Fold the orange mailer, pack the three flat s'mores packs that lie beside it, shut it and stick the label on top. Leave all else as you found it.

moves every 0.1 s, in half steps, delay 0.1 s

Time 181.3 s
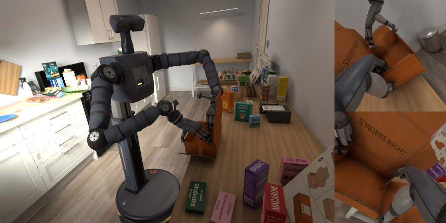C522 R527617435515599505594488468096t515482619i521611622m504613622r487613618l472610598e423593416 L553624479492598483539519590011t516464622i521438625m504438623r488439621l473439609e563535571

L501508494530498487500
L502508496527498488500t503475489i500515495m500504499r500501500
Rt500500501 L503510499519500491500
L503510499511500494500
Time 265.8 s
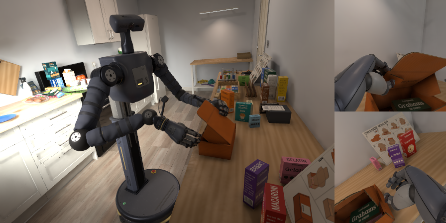C522 R527601422582551527531499405016t516535622i521563624m504568624r488567621l472569610e402593419 L563600468493535406432567530002t514459623i520442625m504441624r488439622l473439609e521608594

Rt500494502
R499496502494494499500t500494502i500502501m500499501 L503512497505498509500t501483493i501511496
R498486510483484499500m500499500e487472481 L505514498508500521500
R495480515474476499500t500502500i500499500r500499500l500499500 L505516498509502528500t501486494i500509497m501510494r500501500
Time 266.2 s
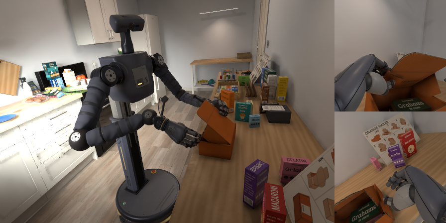C522 R527601423582551527533497406024t515528624i521566625m504567625r488567621l472569610e402592419 L563600468493535407431566530002t514459623i520443624m504441624r488439622l473439609e522608594

R495478515472474498500t500501500m500499500 L505516498511502529500t501487495i499506498m501509495
R495478515473474496500t500501500i500499500m500498500r500498500l500498500 L507518499512502532500t501490496i499502499m500506497r499501500l499501500
R495478515471474496500i500499500 L508520497513502534500t502491497i500499500m500504498
R496478518471474496500t500503500i500498500m500499500l500498500 L508520497513500534500t502494498m500502499r500502500l499502500
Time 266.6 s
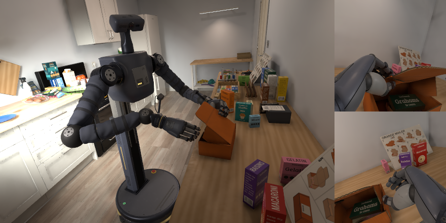C522 R525597426578555530547481414023t515528624i521565625m504566625r488566621l472569610e398584414 L563600469485538409422553535004t513462624i521446624m505441624r488437622l474437609e530601597

R496476518474474495500t500507498i500496499m500499499 L508522497513500534500t501497499i500499500m501500500r500501500l499501500
R495474520475474493500t500502500i500498500m500499500r500499500l500498500 L506522496511502529500t504494499i500497501m500497502r500503499l496502500
R496472522475472493500t500505499i500497500m500498500 L503520497506502520500t505482495i500502500m500499501r499505498l494501500
R498470528477470494500t500498500i500501500m500501500r500498500l500498500 L503520497505500513500t507470489i499507497m499503499
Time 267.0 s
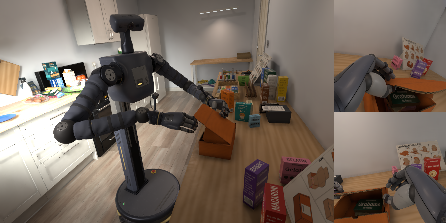C522 R523590431574559533562460433015t515533623i521562625m504564625r488565621l472566610e395577410 L564601469475541412414532539012t511470625i521445624m505441624r488434623l479434609e538593598

R501468531481470493500t500505499i500497499m500498500 Lt508463485i499512495m500506497
R509468542484468492500t500499500i500499500m500499500r500497500l500498500
R525468556483468490500t501507498i500495499m500497499 Lt508468486m500508497r500508497l494503500
R545474569484474492500t500499501i500499500m500498500r500496500l500497500 Li500503499
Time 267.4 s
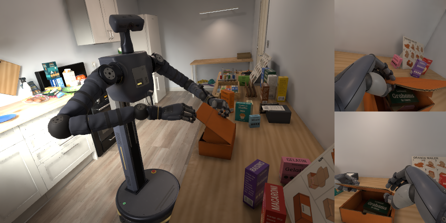C522 R523583439569561540573447456012t515535623i521561625m504563625r488563621l472564610e396569406 L564600469474541412413530539005t511465624i520452621m504439624r488432623l479432609e539592598

R563482579485482500500t500506499i500497499m500498500
R572492579483494508500t499497502i500500501l500496500e614522491 Lr500507498l494503501
R571500575478502514500t500501501i500498501m500496500r500498500
R565506565476506520500t500500501i500498501m500496500r500495500l500494500
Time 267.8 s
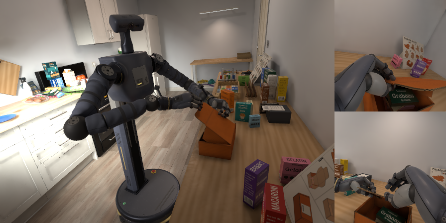C522 R532579454564564542576441473007t515538623i521558624m504561625r488559621l472561610e415572404 L564600469474541412413530539005t511465624i520452621m504439624r488432622l479432608e539592598

R554510551473508525500t500504500i500495500m500496500l500494500
R541514541472508527500t500504500i500494500m500496500r500495500l500494500
R531518534474506528500t500504500i500494500m500496500r500496500
R520516523478504523500t500504500m500495500
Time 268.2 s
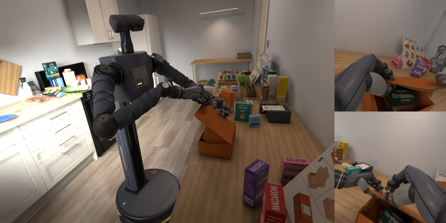C522 R544581468553582523585451480001t515539624i521554626m504556625r488554622l472554610e441573407 L564600469474541412413530539005t511465624i520452621m504439624r489432622l479431608e539592598

R511508509t500502499i500497499m500499500
R506504501497500505500t501513496i499492497m500497499
Rt500506498i500496498m500499499
Rt501504499m500499500
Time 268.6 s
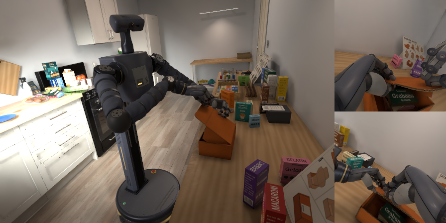C522 R546583472544589514589458483000t515542624i521551626m504552625r488551622l472552610e451571409 L564600469474541412413530539005t511465624i520452621m504439624r489432622l479431609e539592598

Rt501503499
Ri499496499
hold
hold
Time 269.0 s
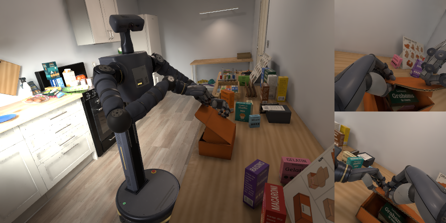C522 R546583471544589514590459484000t515542624i521552626m504552625r488551622l472552610e451571409 L564600469474541412413530539005t511465624i520452621m504439624r489432622l479431609e539592598

R505504494
R508506493
hold
hold
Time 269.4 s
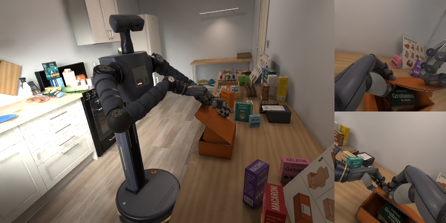C522 R547584471544589514589459484000t515542624i521552626m504551625r488551622l472552610e451571409 L564600469474541412413530539005t511465624i520452621m504439624r489432622l479431609e539592598

R503502497
Ri500497499
R496508500501500498500e493500497
R482518505501502494500 Le506494501
R477528507501502489500
R480536506498500486500
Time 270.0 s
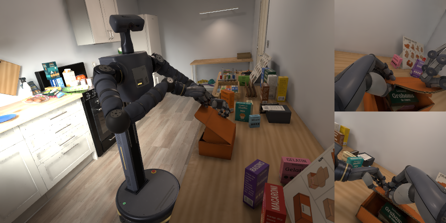C522 R546584471545588514589457483000t515543624i521552626m504552625r488551622l472552610e449572409 L564600469474541412413530539005t511465624i520452621m504439624r489432622l479431609e539591598

R485542504497500483500t501501499 Lm500509496r499506498l495503500
R490548502498500481500t501505498i499493497m500498499
R496552500497500479500t502515493i499487494m501495497 L506516496
R499552497496500476500t503524487i498481492m501492496 Lt511469487r499507498l494503501
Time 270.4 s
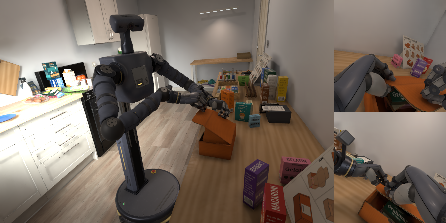C522 R541592473557581513582445483000t515546622i522554627m504552625r488551622l472552610e441581411 L563602469475541412413530539005t508466624i520453621m504439625r489430622l479430608e539592598

R504552495494500475500t503522489m501493497r500497499l500496500 Lt512469487m500510496r499507498
R512552492495500478500t503515493i498487495m500496498r500498499l501500500e463544527 Lr499507498
R521550488496500480500t504516493i502485494e472538527 Lt513469487
R526546486499500484500t504517492i502484494m500495497e481534527
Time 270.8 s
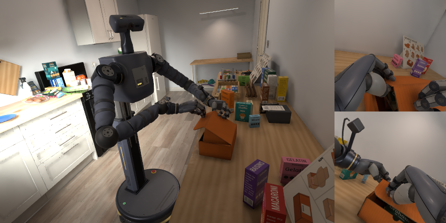C522 R542599473570571510572432486000t513547622i517554626m504551625r488551621l472551610e432591416 L563602469475541412413530539005t508465624i520453621m504438625r489429622l479429608e539592598

R527540484499500488500t504519491i499484493e491528524 L503512499503500508500
R526530486499500493500t504519491m501494497e499518517 L503516499
R521520488t504516492i499486494m501495498 L500520500501500503500
R515514491t503507497i502491497m500498499r499503502l499501500 L497526501498500495500
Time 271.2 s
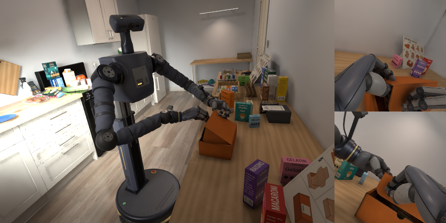C522 R547607471577563508563424488000t513548622i519553626m504551625r488547619l473552609e430597420 L564602469475540412413530539004t509465624i520453621m504438625r489429622l479429609e539592598

R510512493t502498500i502496499m499500500r499504502 L497532501496500489500
R509512495t500496500i499498499m499501500 L497534501496500489500t512471487i500504498m500512494l494504500
R509508495t500497500i499498499 L499536502495500491500
R509506495 L499536502495500491500
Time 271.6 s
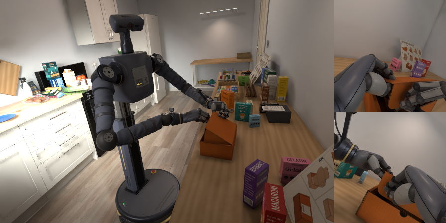C522 R547609470577563508563423488000t514546622i523552626m504551625r488547620l473553609e430598422 L563603469478539410417540538004t510463624i520451622m504438625r488430622l479430609e533599598

R501500498 L501534503498500495500
R484492506
R478488510 L504526502
R485492509
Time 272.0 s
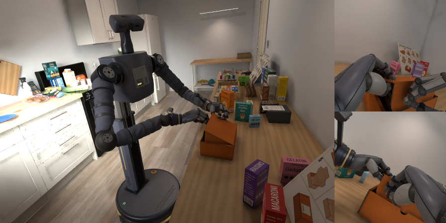C522 R545609471578563508563423488000t514544622i522552626m503551625r488549620l472553609e428598422 L562605469482536409422551536004t511463624i521451622m504438625r488430622l478430608e527603596

R494496504
hold
Rm501500500
hold
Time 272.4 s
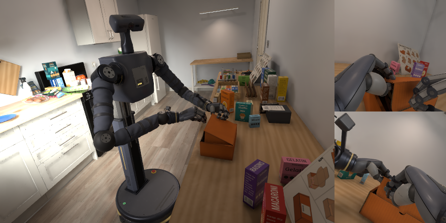C522 R543607472577563508563423488000t514544622i522552626m504552625r487551621l472553609e426598421 L562605469482536409422551536004t511463624i521451622m504438625r488430622l478430608e527604596

Rm501499500
Lt510472488i499506497m500513494r499505499l495503501
hold
R503502499
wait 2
R512464479494510508500
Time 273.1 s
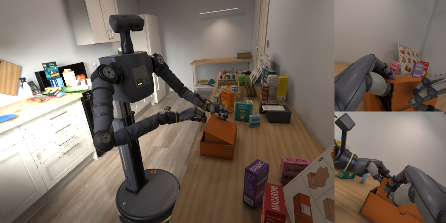C522 R543607472577563508563423488000t514544622i522552626m504552625r487551621l472553609e426598421 L562605469482536409421551536004t510464624i520451621m504438625r488430622l478430608e527604596

R522430457487518518500e554446459
R536434446487518527500e569432455
R546460444491514533500e571434464
R542484451495512535500i499498500e564442476
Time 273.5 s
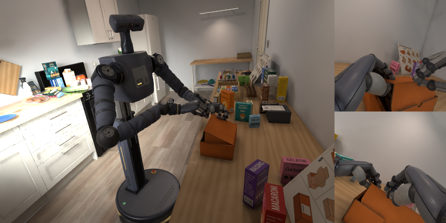C522 R546597464570571497570430486000t514544622i522552626m504552625r487551621l472553609e436589415 L562605469482536409421551536005t510464624i520451621m504438625r488430622l478430608e527604596

R533502462497508536500
R521516474501506531500t501501500
R509524484503504523500 Lt511474489l496503500
R501526494500502513500 L506520501t511476490i500504498
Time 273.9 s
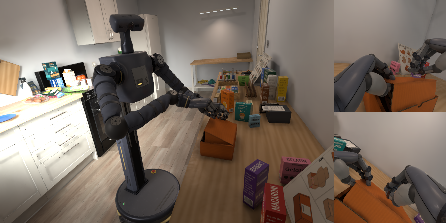C522 R552597456550586491584449483000t514543622i522552626m504552625r487551621l472553609e447579411 L562605469482536409421551536005t510464624i520451621m504438625r488430622l478430608e527604596

R497522501 L506518501t508482494i500503499m501509496r500504499l497502500
R499516502501500503500 Lt503494499i500501500m500503499r500501500l499501501
L506514501t500501500i500499500m500499500r500499500l500499500
L506510501t500502500i500497500m499497500r499498500l499497500
